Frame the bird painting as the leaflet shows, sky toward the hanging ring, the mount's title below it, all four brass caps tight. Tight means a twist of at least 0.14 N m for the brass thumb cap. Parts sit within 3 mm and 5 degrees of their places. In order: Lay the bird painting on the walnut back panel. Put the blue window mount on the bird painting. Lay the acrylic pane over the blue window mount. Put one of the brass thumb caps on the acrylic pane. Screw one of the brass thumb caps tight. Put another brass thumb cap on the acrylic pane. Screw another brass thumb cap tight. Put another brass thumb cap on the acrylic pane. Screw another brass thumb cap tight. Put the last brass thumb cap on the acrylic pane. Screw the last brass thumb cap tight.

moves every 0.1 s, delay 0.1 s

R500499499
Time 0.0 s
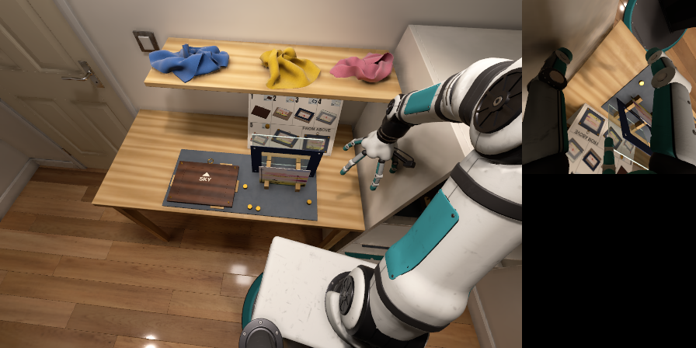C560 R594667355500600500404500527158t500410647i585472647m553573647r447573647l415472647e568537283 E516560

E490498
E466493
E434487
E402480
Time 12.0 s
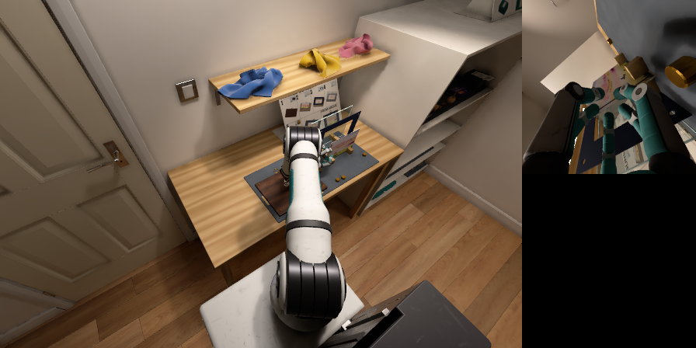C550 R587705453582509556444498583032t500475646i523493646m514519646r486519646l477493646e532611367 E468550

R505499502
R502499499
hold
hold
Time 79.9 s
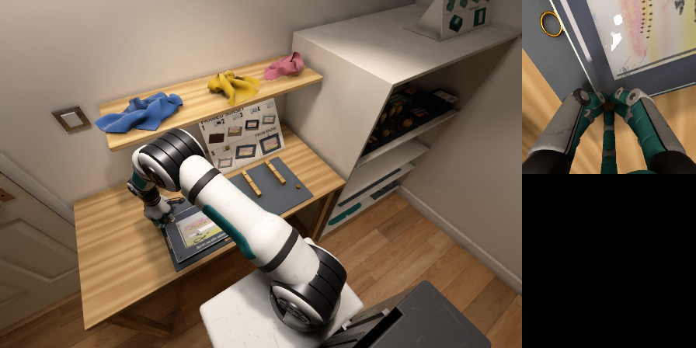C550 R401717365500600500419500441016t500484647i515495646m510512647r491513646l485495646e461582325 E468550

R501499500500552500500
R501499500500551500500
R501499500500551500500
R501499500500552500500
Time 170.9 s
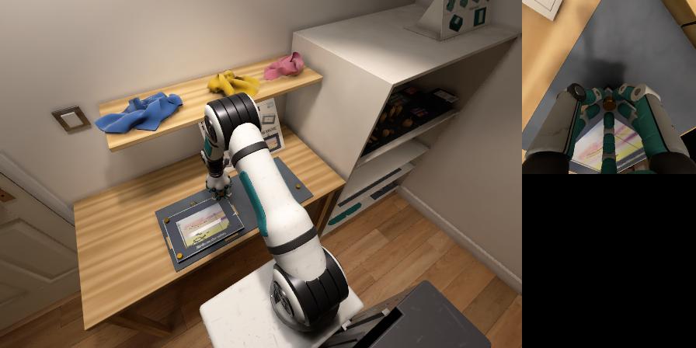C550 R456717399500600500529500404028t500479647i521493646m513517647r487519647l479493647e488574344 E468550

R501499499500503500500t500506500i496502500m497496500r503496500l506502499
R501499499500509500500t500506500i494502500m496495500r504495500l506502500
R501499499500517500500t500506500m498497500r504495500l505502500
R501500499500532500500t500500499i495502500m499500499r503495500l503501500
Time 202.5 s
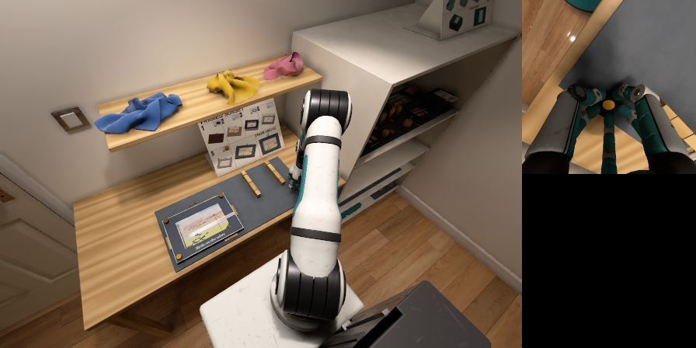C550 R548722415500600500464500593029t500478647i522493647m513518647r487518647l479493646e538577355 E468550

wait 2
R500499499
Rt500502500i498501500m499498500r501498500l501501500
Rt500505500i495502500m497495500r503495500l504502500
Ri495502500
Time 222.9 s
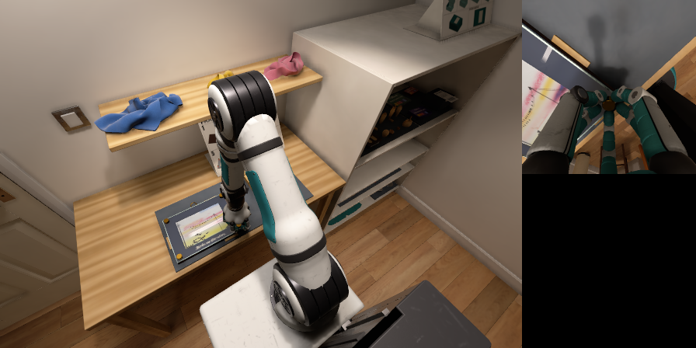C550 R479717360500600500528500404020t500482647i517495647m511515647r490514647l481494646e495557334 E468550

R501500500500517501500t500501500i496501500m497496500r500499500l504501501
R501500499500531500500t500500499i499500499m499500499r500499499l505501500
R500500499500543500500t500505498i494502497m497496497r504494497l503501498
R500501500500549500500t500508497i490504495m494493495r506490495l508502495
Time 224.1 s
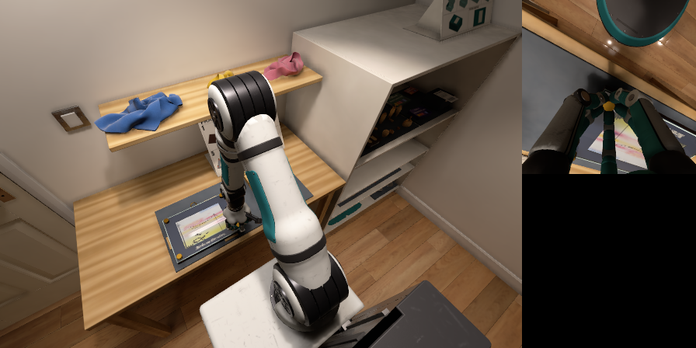C550 R479717360500600500400500508016t500485647i514495647m510512647r491513647l485495646e494558334 E468550

R501500500500552500500
R501499500500551500500
R501500500500551500500
R501500500500552500500
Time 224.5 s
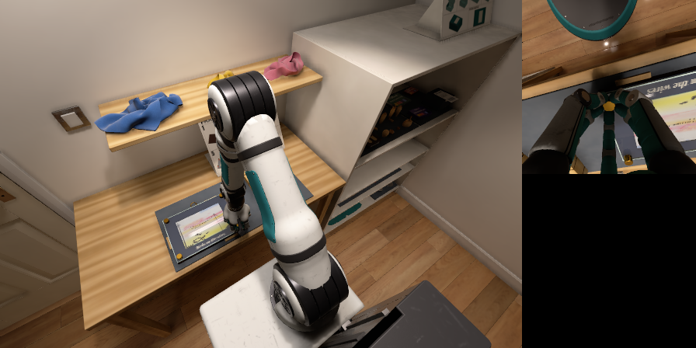C550 R479717360500600500436501576016t500485647i514495647m510512647r491513647l485495646e494558334 E468550

R501499500500552500500
R501500500500552500500
R501500500501552500500
R501500500501551500500
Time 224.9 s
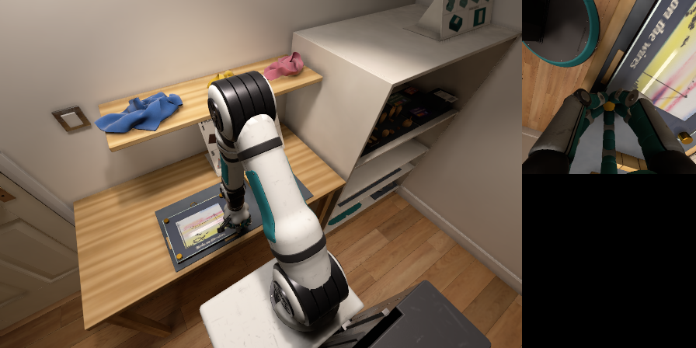C550 R479718360500600499510501599016t500485647i514495647m510512647r490513647l485495646e494558334 E468550

R501500500500551500500
R502500500500552500500
R502500500500552500500
R501500500500551501500
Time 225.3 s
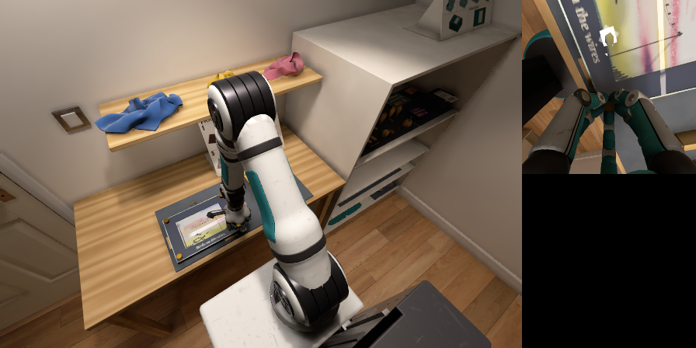C550 R479718360500600500578500563016t500485647i514495647m510512647r490513647l485495646e495558334 E468550

R502500499500551500500
R502500499500552500500i487507492r510489492l511503494
R501500499500552500500
R501500499500551500500
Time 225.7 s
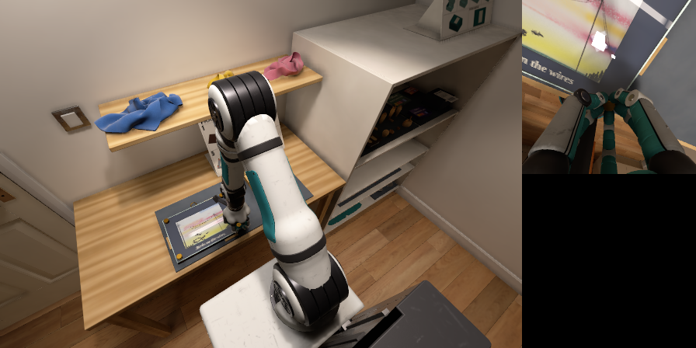C550 R479718360500600500599500489016t500485647i514495647m510512647r491513647l485495646e495558334 E468550

R501500499500551500500
R501500499500544500500
R501500499500523500500
R501500499500506500500
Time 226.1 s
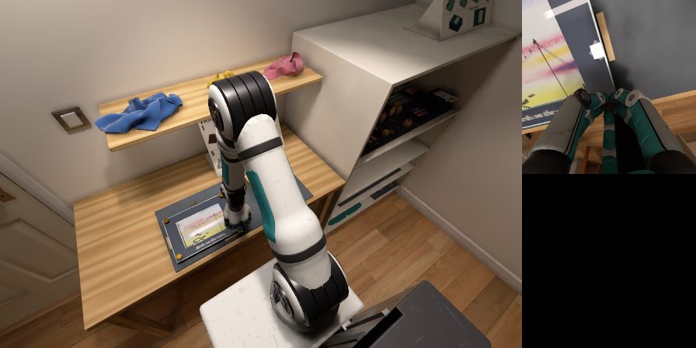C550 R479718360500600500570500429016t500485647i514495647m510512647r491514647l485495646e495558334 E468550

hold
hold
Rt500506497i491504496m494494497r506493496l506502497
R501500499500498500500t500501499i498501499m499499499r501499499l501500499
R501500499500492500500t500499500i501500500m500500499r500501500l499500500
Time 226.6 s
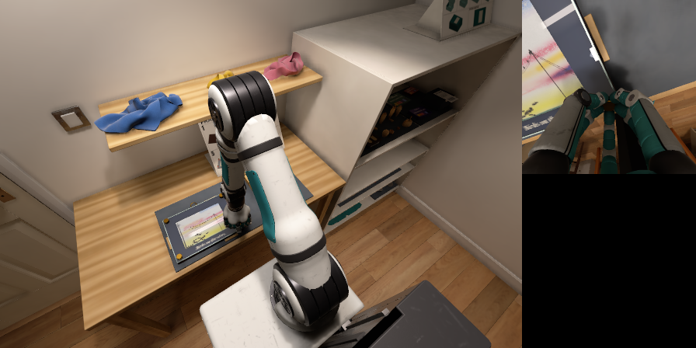C550 R479718360500600500569500428016t500485647i515495648m510513647r491514648l485495646e495558334 E468550

R501500499500483500500m500500499r500501500
R501500500500468500500t500499500m500501500r500501500l499500500
R501499500500456500500i501500500m501501500r499501500
R501499500500451500500t500496499i503498499m503503500r497503499l496499499
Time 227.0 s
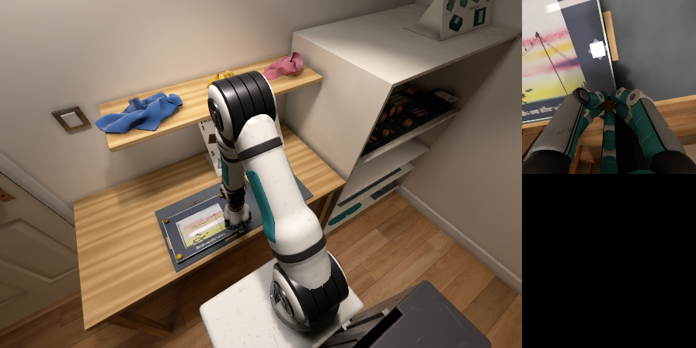C550 R479718360500600500591500458020t500482648i517495648m511514647r490515648l483494646e495558334 E468550

R501499499500449500500t500493499i507497499m504505500r496504499l493498500
R501499500500449501500t500495499i505498499m502504500
R501499500500449501500t500498500l497499501
R501499500500448500500r500501500
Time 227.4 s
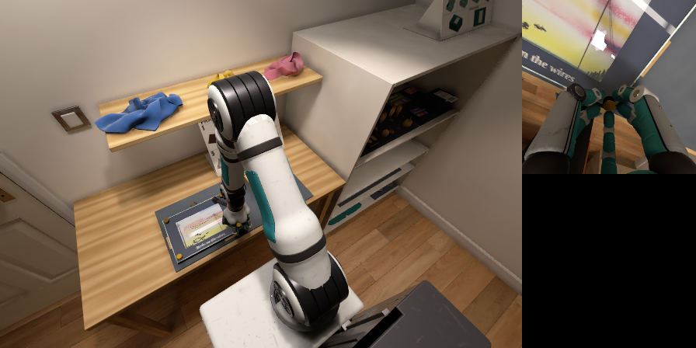C550 R479718360500600500594500533030t500476646i522493647m514518647r486519647l477492646e495558334 E468550

R501499500500448500500l501501500
R501499500500449500500
R501499500500449500500
R501499499500448500500l501500500
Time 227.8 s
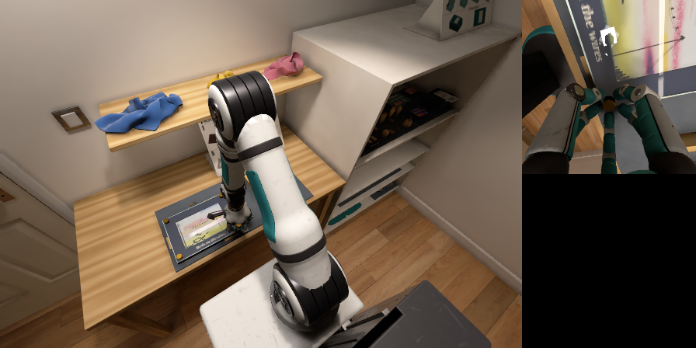C550 R479718360500600500551500586031t500477647i522493647m514519647r486519647l477493646e495558334 E468550

R501499499500448500500r500499500
R501500500500448500500
R501500500500448500500
R501499500500449500500
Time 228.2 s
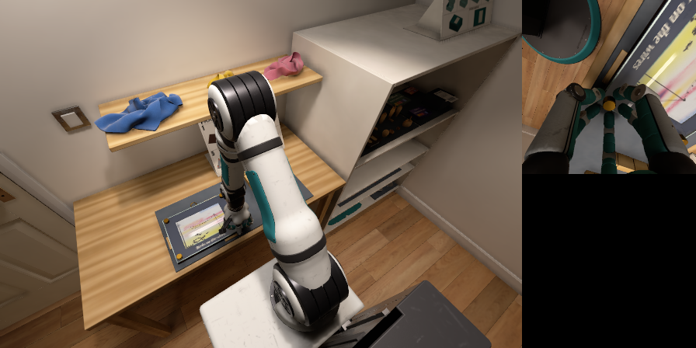C550 R479718360500600500464500593030t500477647i522493647m514519647r486519647l478493646e494558334 E468550

R501499499500449500500
R501499499500448500500
R501499500500448500500
R501499500500449500500
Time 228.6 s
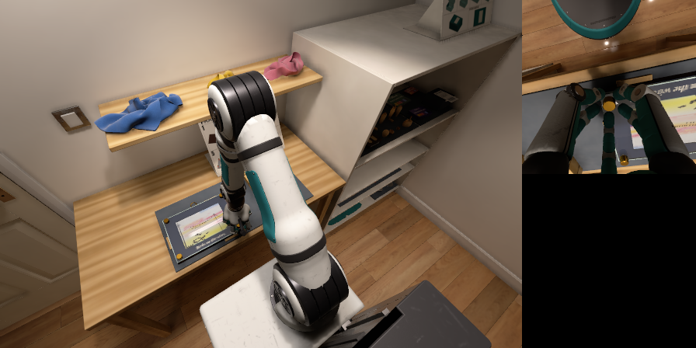C550 R479717360500600500408500540030t500477647i522493647m514519647r486518647l478493646e495558334 E468550

R501499500500449500500
R501499499500448500500
R501499499500448500500
R501499500500448500500
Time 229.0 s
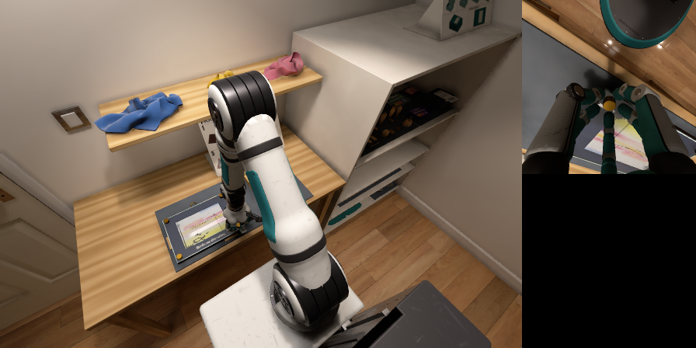C550 R479717360500600500407500463030t500477647i522493647m514519647r486518647l478493646e495558334 E468550

R501499500500448500500
R501500500500449500500
R501500499500450500500
R501499499500451500500
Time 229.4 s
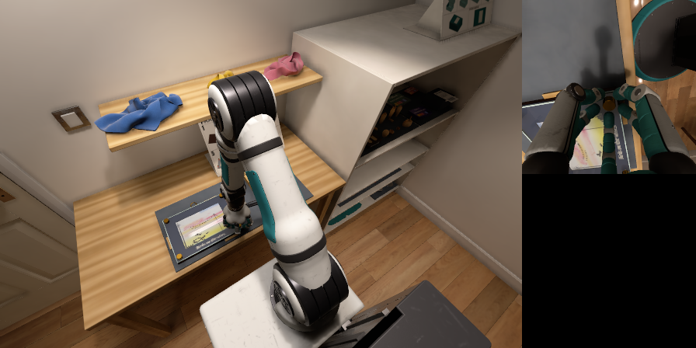C550 R479718360500600500461500408030t500477647i522493647m514519647r486518647l478493646e494558334 E468550

R501499500500451500500
R501499500500456500500
R501499500500474501500
hold
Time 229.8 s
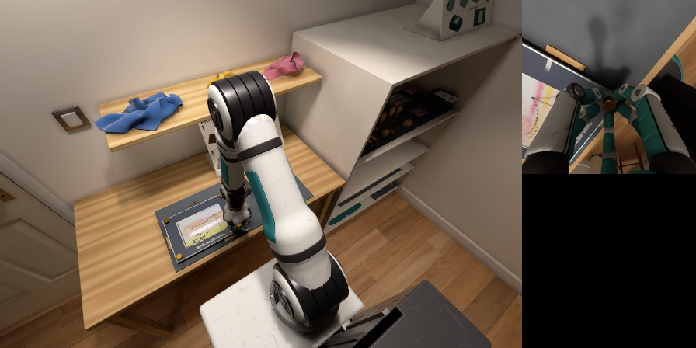C550 R479717360500600500527500404030t500477647i522493647m514519647r487518647l478493646e495558334 E468550

R501499499500499500500
hold
hold
Rt500502500i498501500m499498500r501498500l501500500
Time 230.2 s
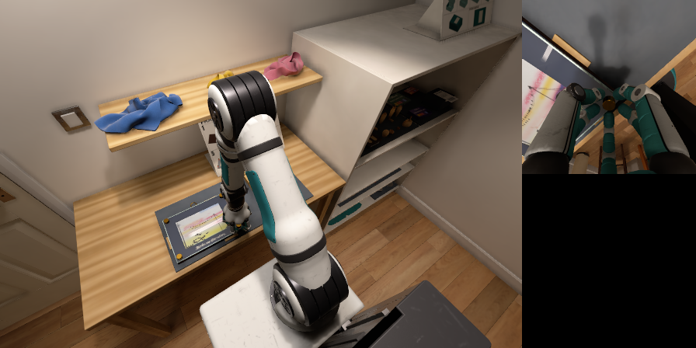C550 R479717360500600500530500405030t500477647i522493647m514519647r487518647l478493646e495557334 E468550

R501499500500501500500t500505500i495501500m497496500r503496500l504501500
R501499500500502500500t500505500m497496500r503496500
R501499500500503500500t500505500i495502500m497496500r503496500l504501500
R501500499500508500500t500505500i495502500m497496500r503495500l504502500
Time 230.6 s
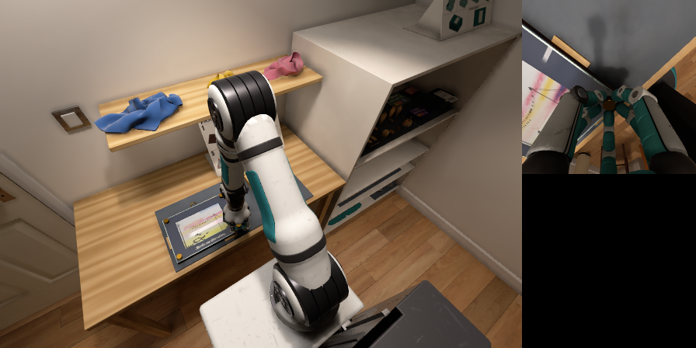C550 R479717360500600500528500404020t500482647i518494647m511515647r489515647l482494646e495557334 E468550

R501500499500517500500t500505500i495502500m497496500r504495500l504502500
R501500499500531500500t500500499i499500499m500500499r501499499l505502500
R501500500500543500500t500503498i496502498m497497498r503496497l503500499
R501501500500549500500t500507496i491503495m494493495r505492495l507501496
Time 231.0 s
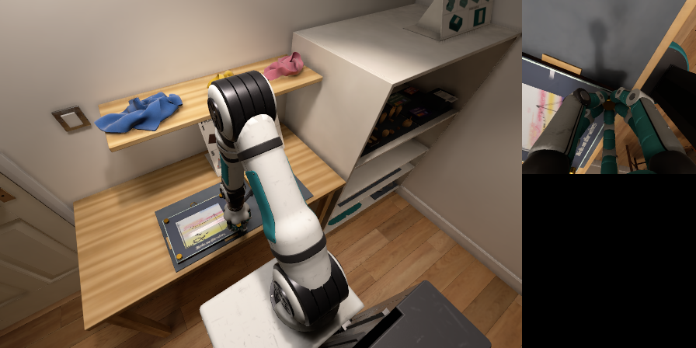C550 R479717360500600500483500401018t500483647i516494647m511514647r491514647l484495647e495558334 E468550

R501500499501551500500t500510495i487505493m491489493r507488493l511503493
R501500499501552500500t500510495i487505492m491489493r508487492l512503493
R501500500500552500500
R501499500500552500500i488505493
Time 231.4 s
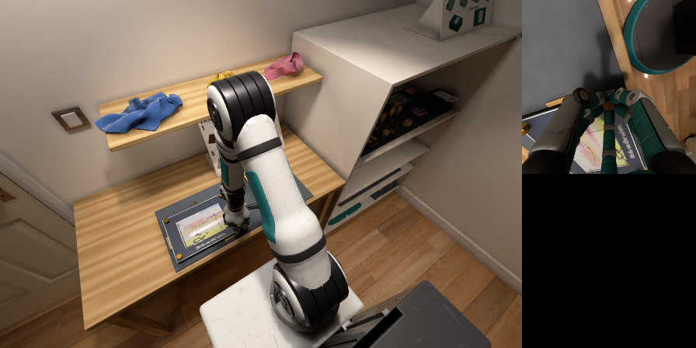C550 R479718360501600500418501442016t500484647i515495647m510512647r491513647l484495646e494558334 E468550

R501499500500551500500
R501500500500551501500
R501500500500552501500
R501499500500552500500
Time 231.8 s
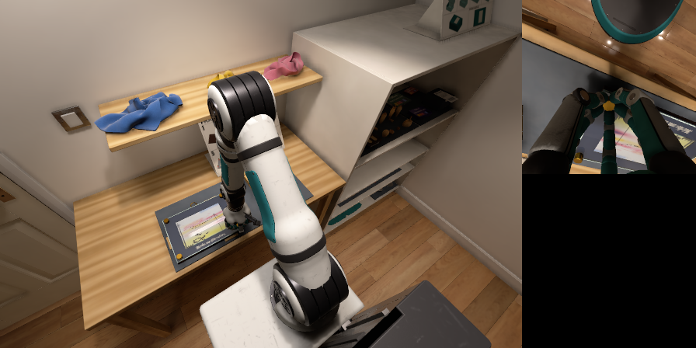C550 R479718360500600500402500518016t500484647i515495647m510512647r491513647l485495646e494558334 E468550

R501500500500552500500
R501500500500551500500i488506493r506487492
R501499500500551500500
R501500500500552500500
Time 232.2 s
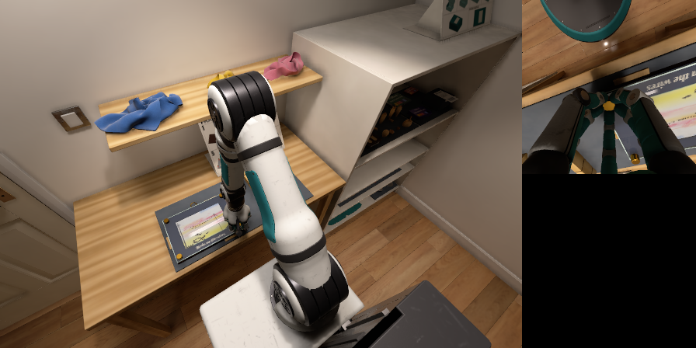C550 R479718360500600500443500582016t500484647i515495647m510512647r491513647l485495646e494558334 E468550

R501500500500552500500
R501499499500552500500
R501500499500551500500
R501500500500551500500
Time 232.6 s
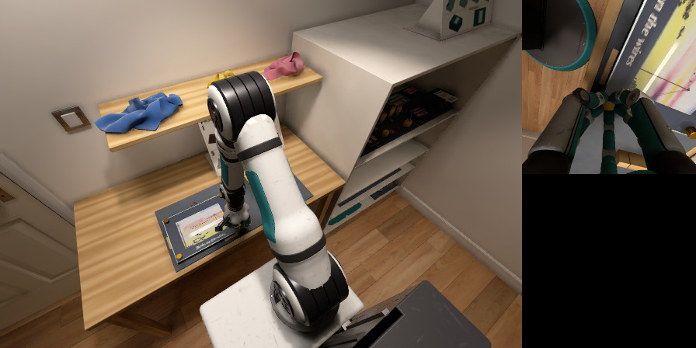C550 R479718360500600500519500598016t500484647i515495646m509512647r490513647l484495646e494558334 E468550

R501499499500552500500
R501500499500552500500
R501500499500552500500
R501499499501552500500i488504494l513503493
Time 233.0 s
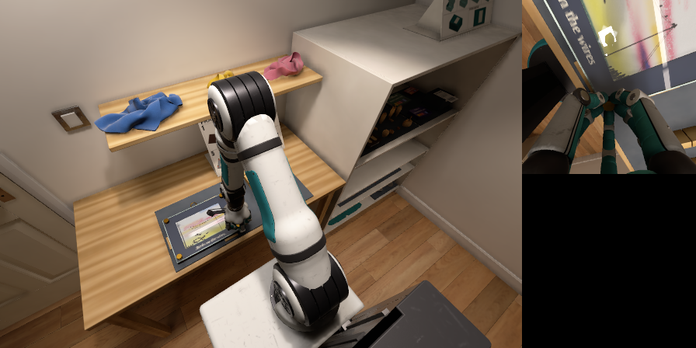C550 R479718360500600499584500555016t500484647i515495646m509513647r490513647l484495646e494558334 E468550

R501500499501551500500
R501500499500551501500
R501500499500552501500
R501500499500552500500
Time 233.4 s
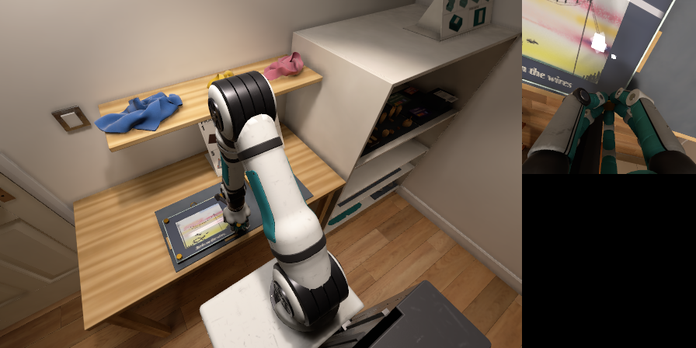C550 R479718360499600500598501479016t500484647i515495647m509512647r490513647l485495646e495558334 E468550

R501500499500551500500
R501500500500543500500
R501500500500523500500
R500500499500507500500
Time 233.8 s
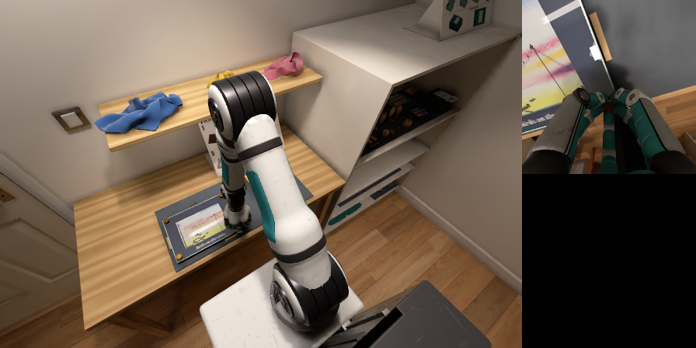C550 R479718360500600500570500429016t500484647i515495647m509512647r490513647l485495646e495558334 E468550

Rm492491493r507488493l512505492
hold
R501500500500499500500t500506497i493503496m495494496r504492496l508503496
Rt500501500i499500500m499499500r501498500l502500500
